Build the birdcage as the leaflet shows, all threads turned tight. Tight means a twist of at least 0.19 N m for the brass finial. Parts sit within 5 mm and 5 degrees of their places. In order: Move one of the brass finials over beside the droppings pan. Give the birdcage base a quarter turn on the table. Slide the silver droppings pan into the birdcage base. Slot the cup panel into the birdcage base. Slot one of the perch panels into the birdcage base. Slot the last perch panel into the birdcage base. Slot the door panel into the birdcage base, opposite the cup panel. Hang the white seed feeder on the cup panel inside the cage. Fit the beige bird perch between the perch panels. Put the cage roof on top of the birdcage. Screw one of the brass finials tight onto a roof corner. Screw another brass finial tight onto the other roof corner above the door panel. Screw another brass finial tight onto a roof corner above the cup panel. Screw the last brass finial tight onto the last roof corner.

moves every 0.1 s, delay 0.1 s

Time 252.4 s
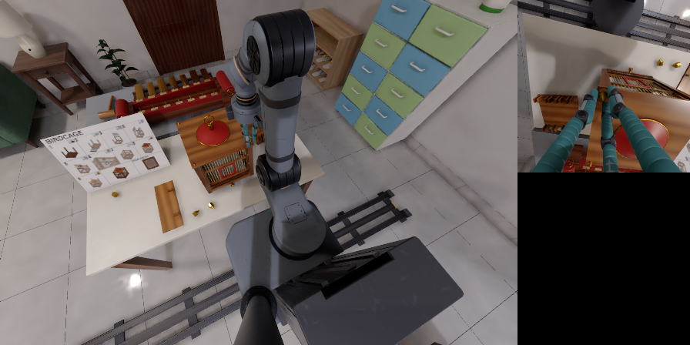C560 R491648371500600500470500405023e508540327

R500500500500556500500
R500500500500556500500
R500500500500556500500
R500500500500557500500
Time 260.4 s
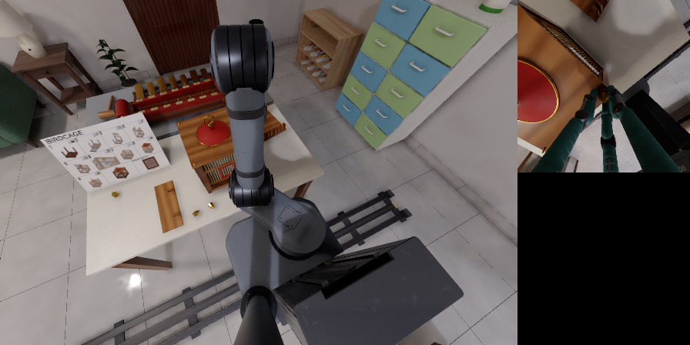C560 R491649371499600501595500531023e494542322

hold
hold
hold
R500500500499483500510
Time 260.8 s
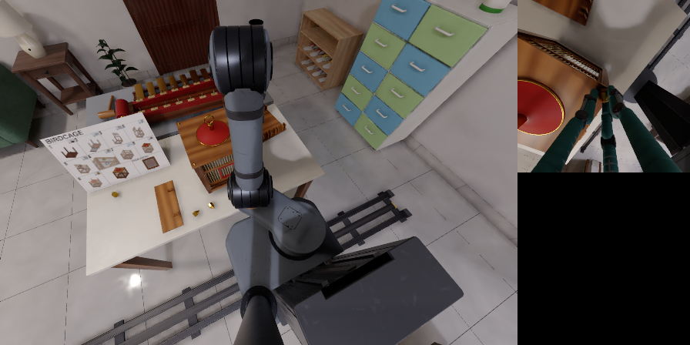C560 R491649371500600501599500517023e493543322

R500500500499466500500
R500500500500455500500
R500500500500449500500
R500500500500446500500
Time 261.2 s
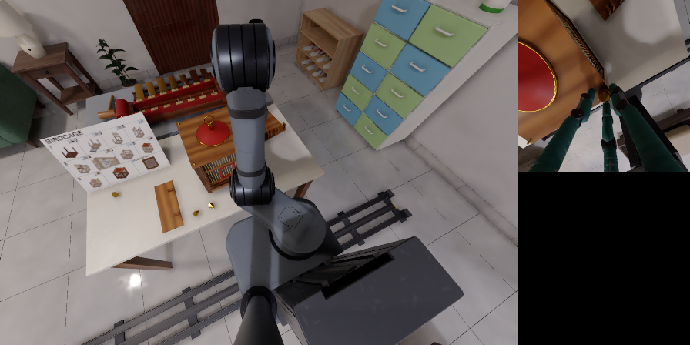C560 R491649371500600500577500563033e494542322

R500501499500446500500
R500500500500446501500
R500500500500447501500
R500500500500446500500
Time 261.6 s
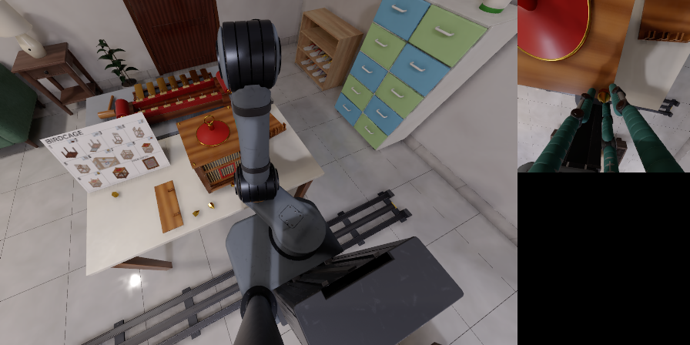C560 R491649371500600500507500600033e496542323

R500500500500446500500
R500500500500446500500
R500500500500446501500
R500500500500446501500
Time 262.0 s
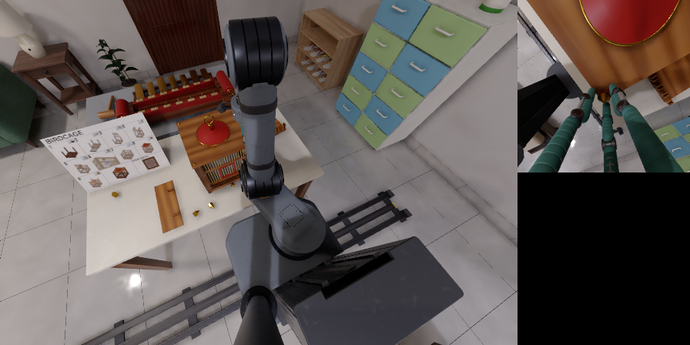C560 R491649371500600500433500574033e498541324

R500500500500446500500
R500500500500447500500
R500500500500447501500
R500500500500447501500
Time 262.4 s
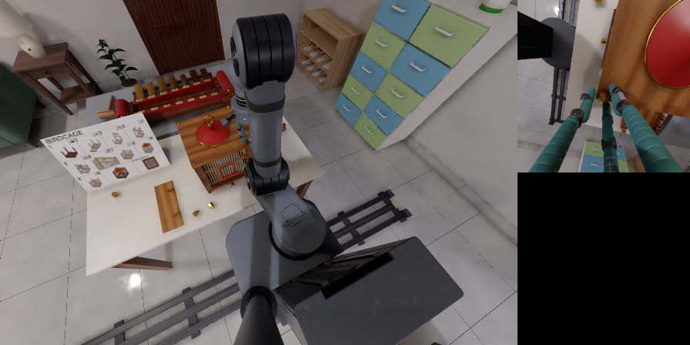C560 R491649371500600500400500504033e502541325

R500500500500446500500
R500500500500446500500
R500500500500447500500
R500500500500452500500
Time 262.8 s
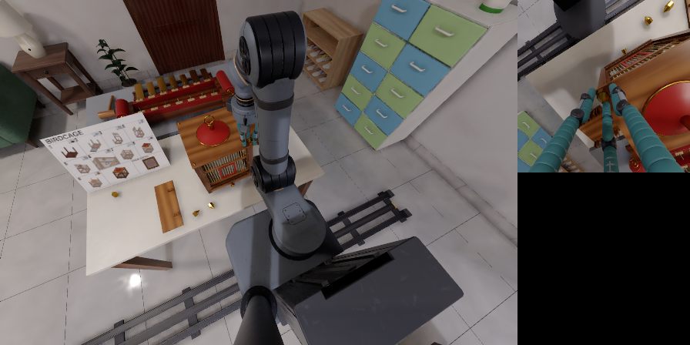C560 R491649371500600500428500430033e505541326

R500500500499462500480
R500500500499493500500
R500500500500526500500e493500497
R500500499500545500500
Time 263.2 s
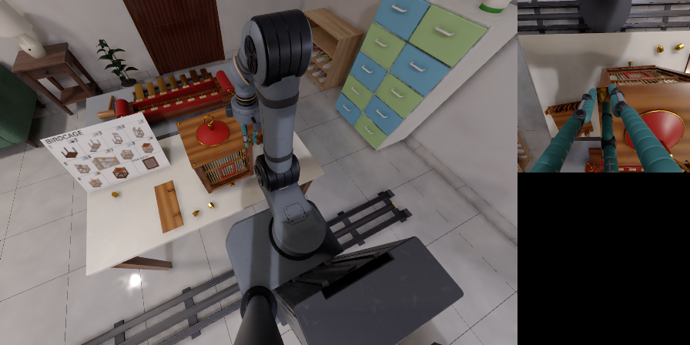C560 R491649371500600500453500412026e507541327

R499500499500552500500
R499500500500555500500
R499500500500556500500
R499500500500555500500
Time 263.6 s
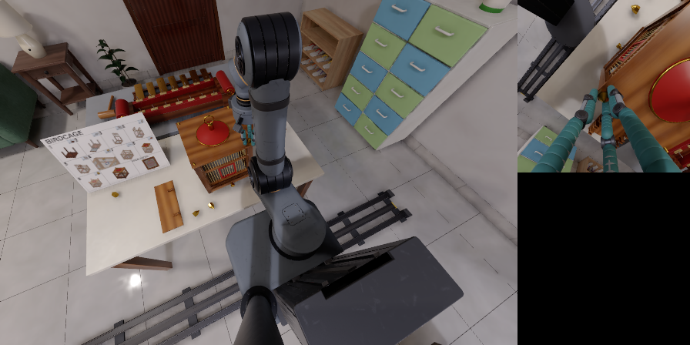C560 R491649371500600500405500470024e503541325

R499500500500555500500
R499500500500555500500
R499500500500555500500
R499500501500555500500
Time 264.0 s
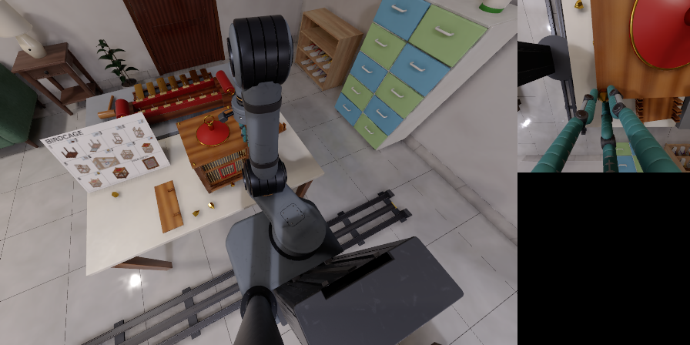C560 R491649371500600500413500549023e500541324

R499500501500555500500
R499500501499555500500
R500500501499556500500
R500500501500555500500
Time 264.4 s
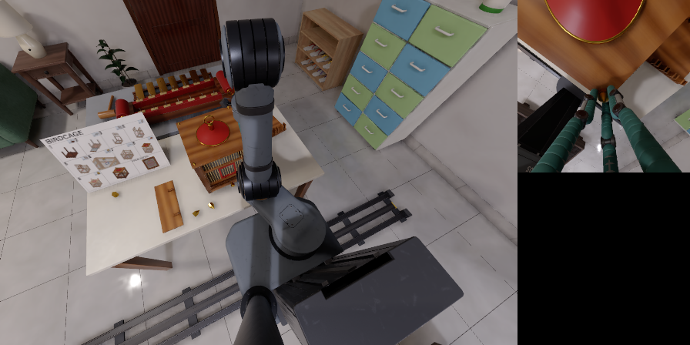C560 R491649371500600500477500597023e497541324

R500500500500555500500
R500500500500491500500
hold
hold
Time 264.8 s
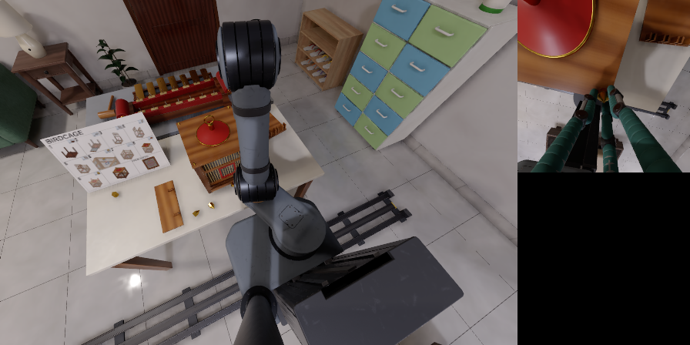C560 R491649371500600500502500600024e496542323

hold
hold
R499500500500499500516
hold
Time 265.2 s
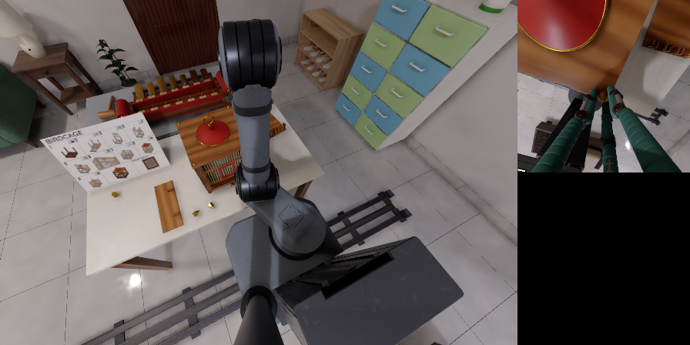C560 R491649371500600500500500600023e496542323

hold
hold
hold
hold
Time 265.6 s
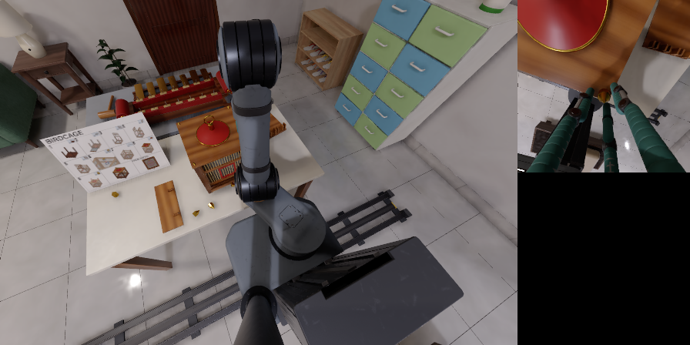C560 R491649371500600500499500600039e496542323

R500499500
R500496500
R500490500500500500506
R499482499500499500500
R496477497500497500500
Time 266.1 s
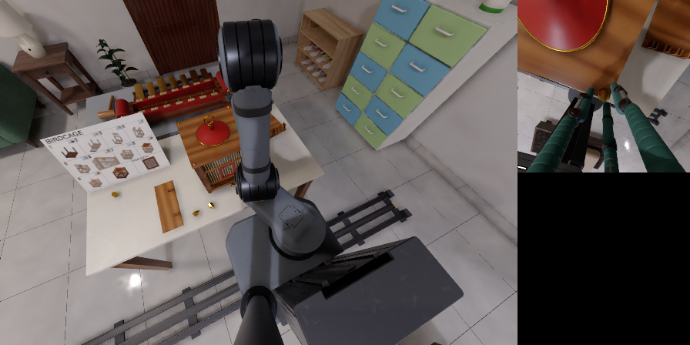C560 R491647371500600500499500600040e496541322

R485479490500489500500
R472485483500480500500
R459492475500471500500
R450497470499465500500
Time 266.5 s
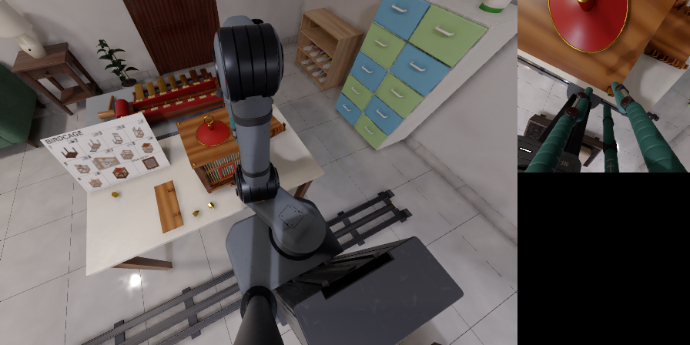C560 R484638367500600501483499599045e495540315

R447500467500463500500
R447500467500462500500
R448500467500462501500
R447500468499462501500
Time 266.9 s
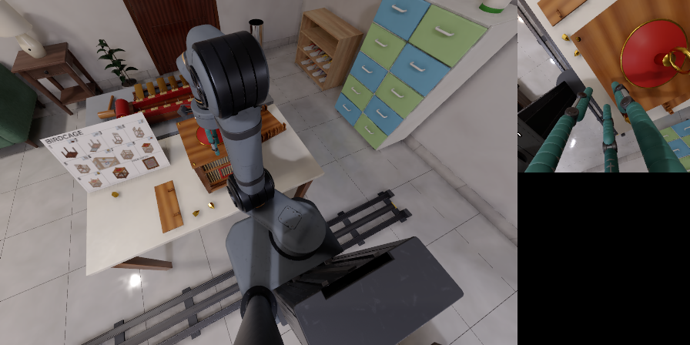C560 R463637354501600501434500575045e489540307

R447502468499462501500
R447504468499462501500
R450511469500462501500
R453519471500462501500
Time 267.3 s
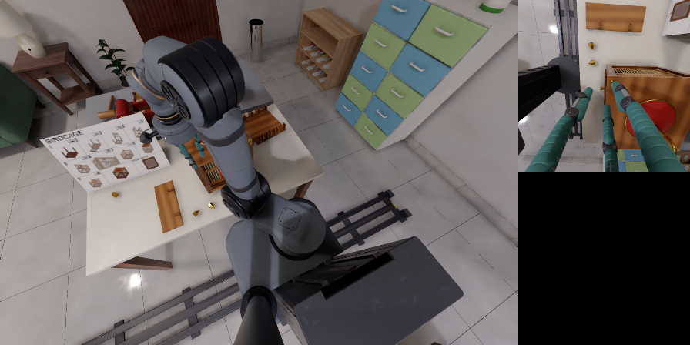C560 R440638340500600500404500527045e480541305

R456529473500462501500
R458536475499462501500
R459539476499462501500
R459540477500463502500
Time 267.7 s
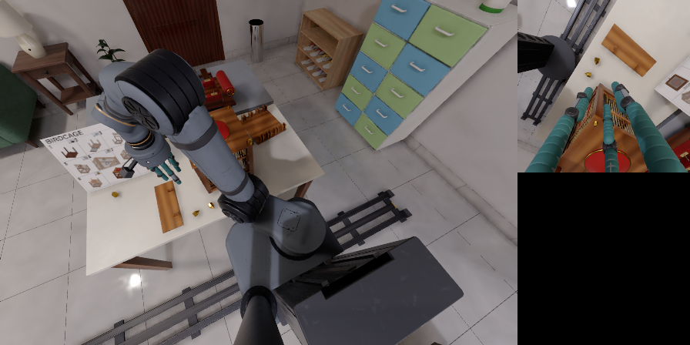C560 R420650328501600500404501470045e464545305

R460541476500463502500
R460541476500462502500
R460542476500462501500
R459542477500462501500
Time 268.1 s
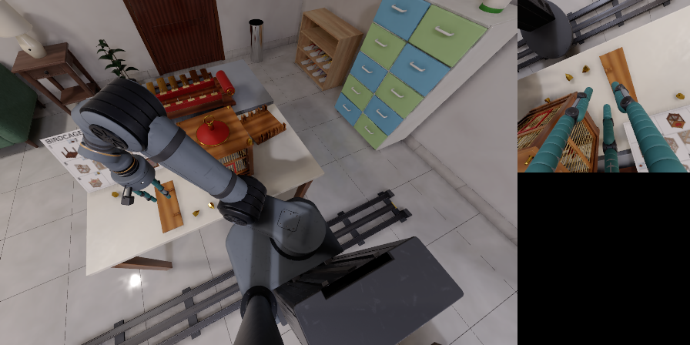C560 R403667318501600500435501424045e445556304

R459541477499462502500
R460541477499463502500
R462540478500464502500
R464537480500466501500
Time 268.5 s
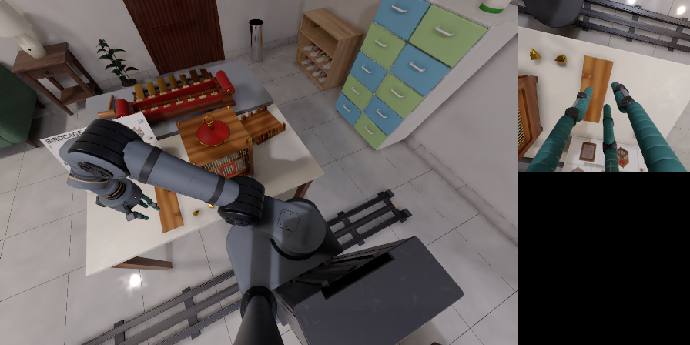C560 R385684307501600500487500401045e429573299

R473527486500475501500
R483517492500485502500
R492508497499493502500
hold
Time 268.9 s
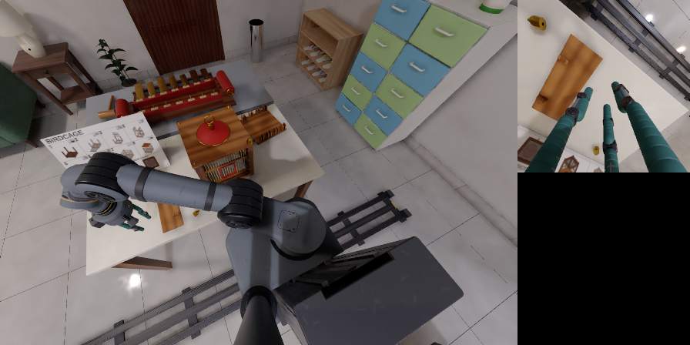C560 R374696300501600501526500403045e421588295

R499500502500500501500
hold
B500499500
B500493500
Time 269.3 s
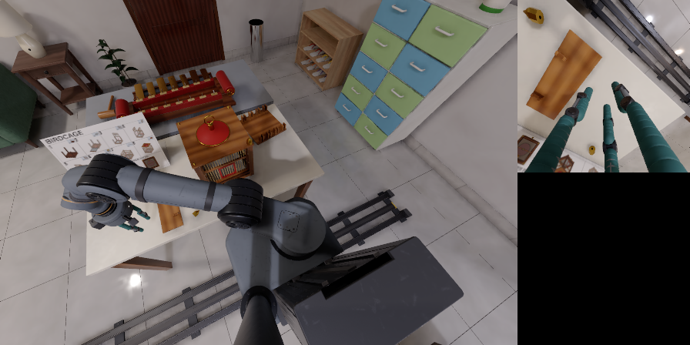C560 R373697300500600500528500404046e420589295

B500480500
B501466500
B501454500
B500445500
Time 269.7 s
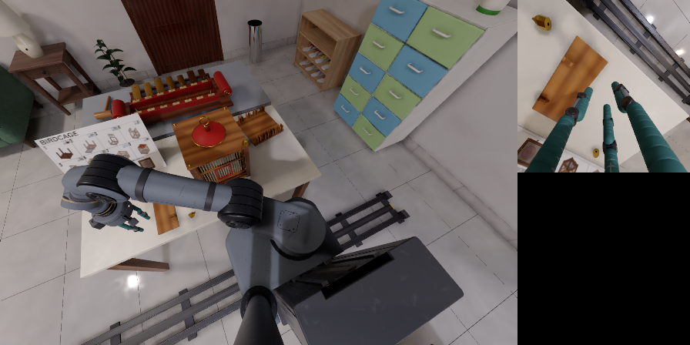C560 R373697300500600500528500404045e421589295

B500440500
B501439500
B501442500
B500449500
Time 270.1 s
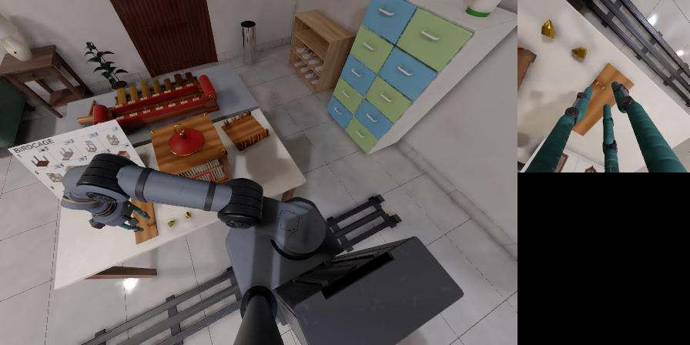C560 R373697300499600500527500404045e420589295

B500459500
B500472501
B500485501
hold
